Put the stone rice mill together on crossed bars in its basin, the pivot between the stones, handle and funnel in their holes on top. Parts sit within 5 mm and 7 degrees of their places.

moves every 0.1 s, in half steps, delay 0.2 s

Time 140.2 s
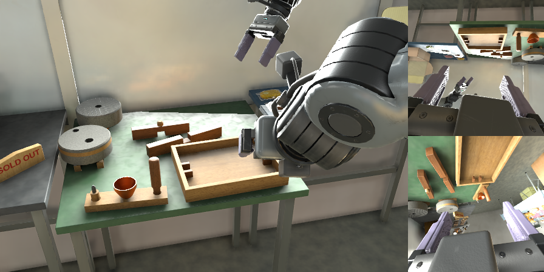C530 R527584505449573454555487418094e634525521 L524573375498563578400494502094e583506279

hold
B501501498
B505502493
B511504486
B516506479
B521509472
B526511466
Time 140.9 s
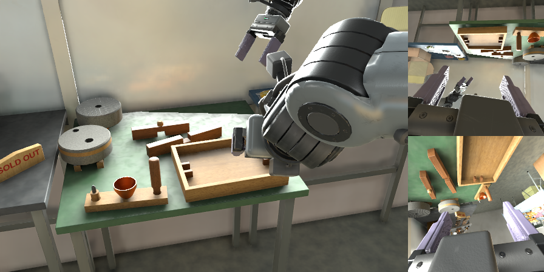C530 R528584506448573456553487416094e634525520 L520573377501563578400494505094e579506278

B531512460
B535513454
B539515448
B543517442
B547518437
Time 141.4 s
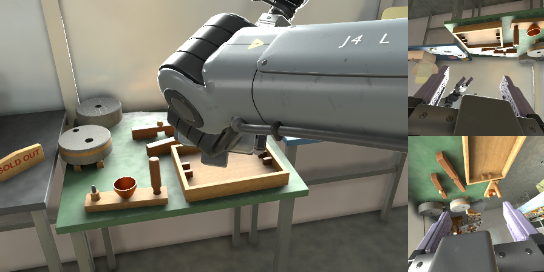C530 R528584510442573464539487409094e636525508 L502573383512563577402494520094e547506277

B551518433
B554519430
B557520427
B559521423
B561521420
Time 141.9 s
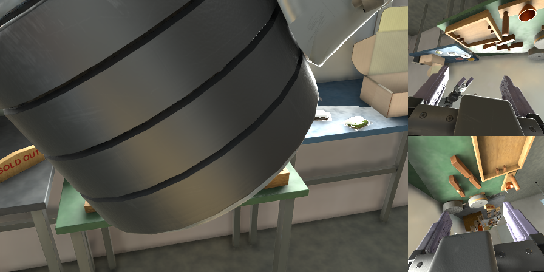C530 R531584516435573480515487402094e635525488 L474573400531563571411494544094e493506286

B562522419
B563522418
B563522417
B563522417
B563522418
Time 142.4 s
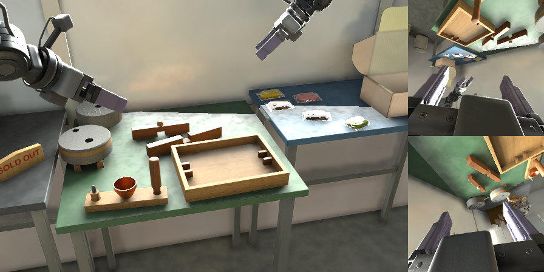C530 R536584522432573501484487402094e627525464 L446573429552563558428494570094e430506314

B562521419
B561521420
B559521422
B557520425
B554519429
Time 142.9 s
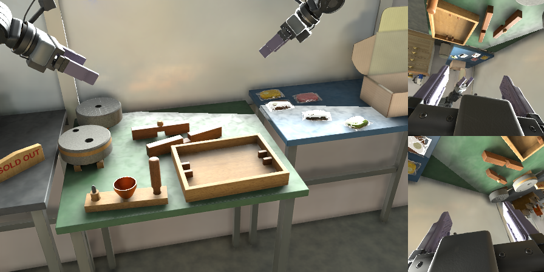C530 R543584526435573520458487410094e612525443 L430573463566563542451494587094e378506362

B551519433
B548518437
B544516442
B540515447
B536514453
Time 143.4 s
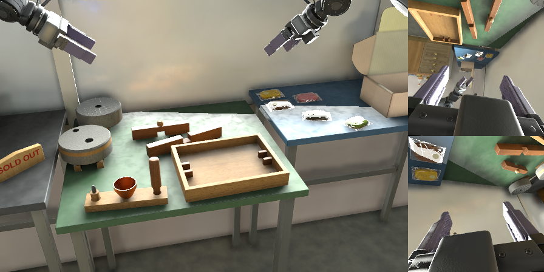C530 R550584529443573538434487426094e594525430 L424573500575563521478494597094e347506414

B531512459
B526510465
B521509471
B516507478
B511505485
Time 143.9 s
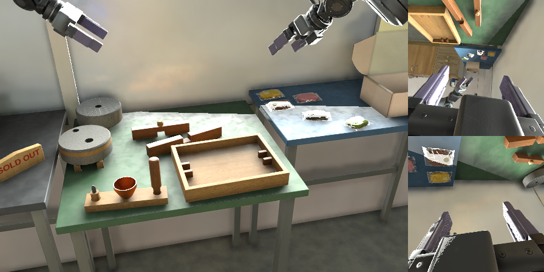C530 R555584529450573547422487438094e581525425 L425573522578563508494494600094e335506452

B506503492
hold
hold
hold
hold
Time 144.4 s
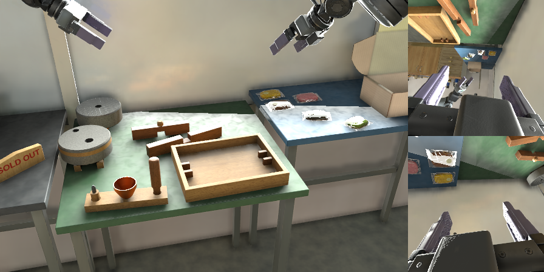C530 R556584529452573549420487441094e577525423 L426573526578563505498494600094e332506463

hold
R498502500498504498500 L496502499499494504500
R496504499495510495496 L495506497498486508500
R493508496491516494500 L487510495498472512500
R491512494488520491500 L481514494496460518500
R489514494484524489500 L476518489493450523500
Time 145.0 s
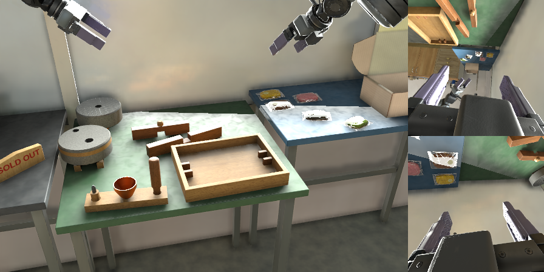C530 R556584529454574549419487443094e576525422 L426573526576564508495495600094e332506461

R489514496482528488493 L472520488491444525500
R487514495480530490500 L470520488489442524500
R485514493479530492500 L468520485485440523500
R487512493479528492500 L469522483481440523500
R488512491479528492493 L470522479479440520500
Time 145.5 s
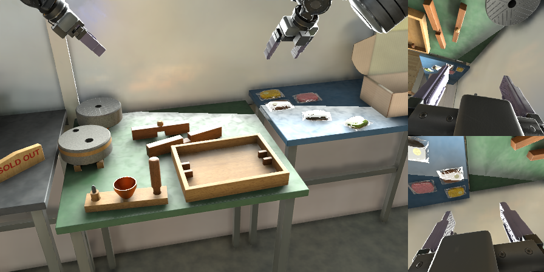C530 R552588527474586545406489468083e574527422 L419578523550580534449496586094e328507452

R488512491479528494500 L472520480478440518500
R485512493478528496500e537488557 L470520477474440515500
R485512493478530497500e558468573 L470518477473440513500e540506565
R486512491478530499493e558460584 L474518478471440510500e536486573
R482512490477530501500e545466587 L475518474470440506500e530466574
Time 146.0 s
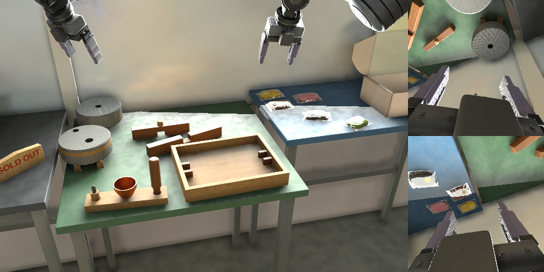C530 R548592525490594532400491496076e578528432 L410584517514593534411497545094e334511460

R480514490477530501500e531474588 L473518474469440504500e522456564
R474516486477528501500e521478586 L473518472469440502500e514454550
R466520485477528503492e511482584 L475516470470440498500e507454536
R451530482478530506500e496498577 L479516471471440492500e496454522
R435540478478532508493e482516566 L481516474472440488500e491462506
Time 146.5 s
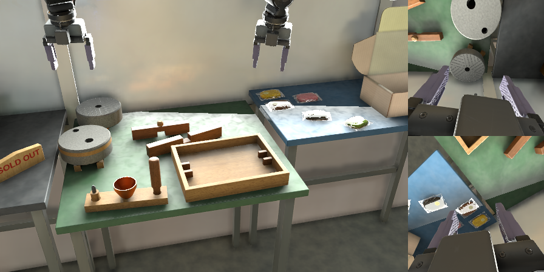C530 R543596522497599513403494525069e589519455 L403589510497599510400498491094e340503477

R418546473478530510500e469528561 L481514474474440486500e480482486
R408550471478530510500e462532555 L485514474477440485500
R404552470480530510500e459532549 L485516474477440481500
R404554470480530510500e459530542 L488516477480440478500
R406554470481530512500e460528535 L488514479484440476500
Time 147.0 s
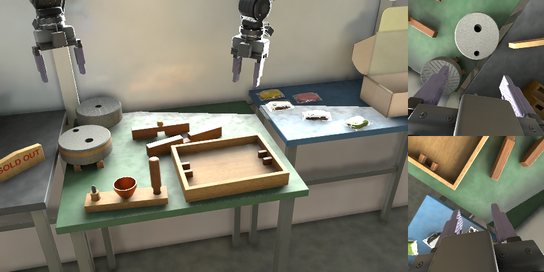C530 R524607516491599494415496553054e584524474 L398593503509599486422499438094e336496476

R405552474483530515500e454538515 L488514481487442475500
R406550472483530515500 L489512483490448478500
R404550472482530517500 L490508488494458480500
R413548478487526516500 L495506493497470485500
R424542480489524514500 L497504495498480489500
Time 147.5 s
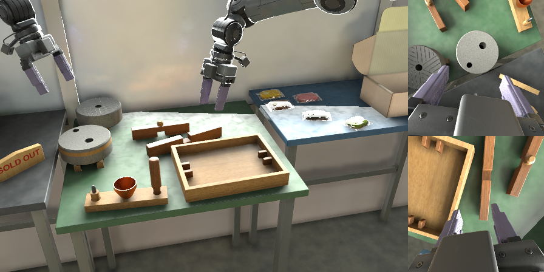C530 R498621509476595481434499576054e571534480 L395597498539591485466499406094e327499458

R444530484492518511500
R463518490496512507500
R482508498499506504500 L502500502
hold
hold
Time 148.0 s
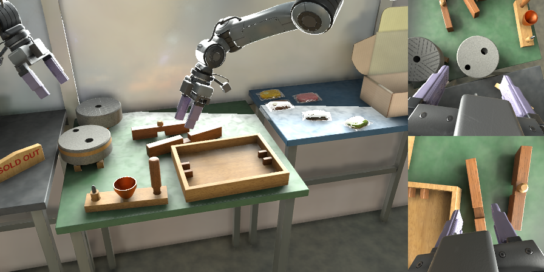C530 R479631504461589478451500587054e560543476 L394598496549587490481500402094e324499451

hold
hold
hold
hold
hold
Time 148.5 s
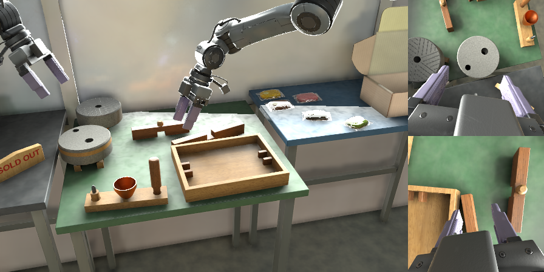C530 R479632504460589478451500587054e560543476 L394598496549587490481500402094e324499451

R510506500
R522512503
R540520506
R553528509500502500500
R560534508
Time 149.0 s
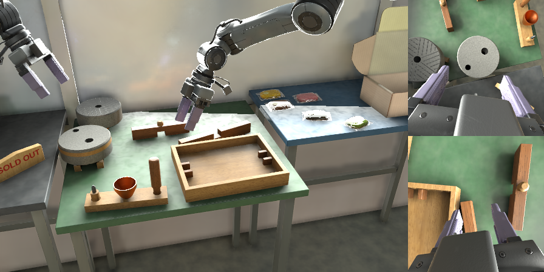C530 R480633504460589478451500587054e561542475 L394598496549587490481500402094e324499451

R558534508
R542532507
R524528503500500500460
R508520500500500500460
R498512500500500500460
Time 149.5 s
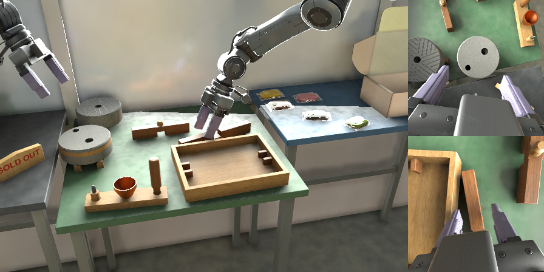C530 R495642506460589478452500588054e565540475 L394598496549587490481500402094e324499451

R498506500
R498502500500500500469
hold
hold
hold
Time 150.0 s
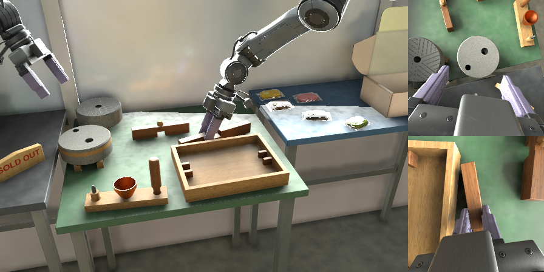C530 R496645506460589478452500588024e564541475 L394598496549587490481500402094e324499451

hold
R500490500
R500476500500502500500
R502454500
R503438496500504500500
R504434482500508500500
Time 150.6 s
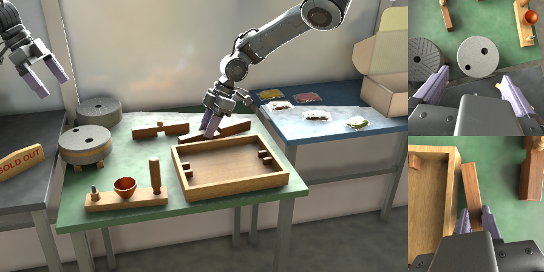C530 R496641506460589478453500588023e565540475 L394598496549587490481500402094e324499451

R506442460500512500500
R509460435500514500500e544472444
R512478415500514502500
R514492403500516502500
R515502399500516500500
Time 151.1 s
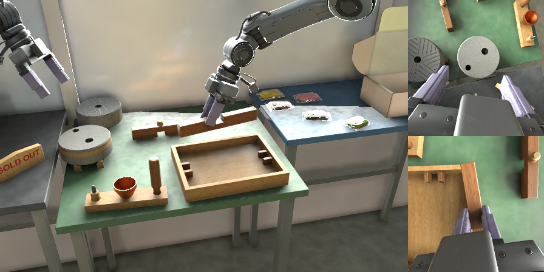C530 R498627495458589483461500592023e577533466 L394598497549587490481500402094e324499451

R515512409500514500500
R512520425500512500500
R509524449500510500500
R505524468500506500500
R503514486
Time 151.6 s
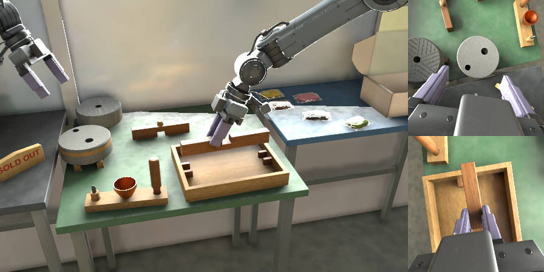C530 R501629471456589488474500597023e585524449 L394598496549587490481500402094e324499451

R501504496
hold
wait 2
R500504502
R500510502498500498500
R498510500
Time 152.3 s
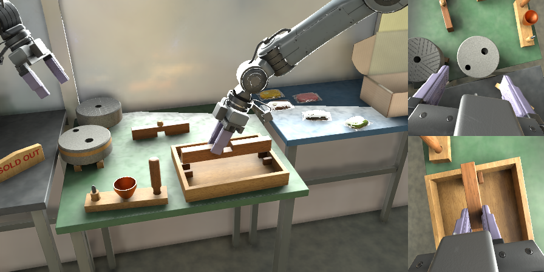C530 R501632468456589489476500597023e585524446 L394598496549587490481500402094e324499451

R500510500
R502510500
R502510502
R500510500
R500510500
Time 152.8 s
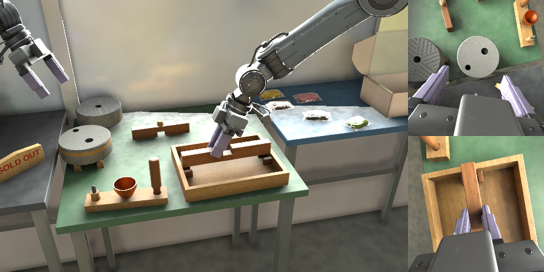C530 R501635469456589488476501597023e583526446 L394598496549587490481500402094e324499451

R500510500
R500510500
R500510500
R500510500
R500510500
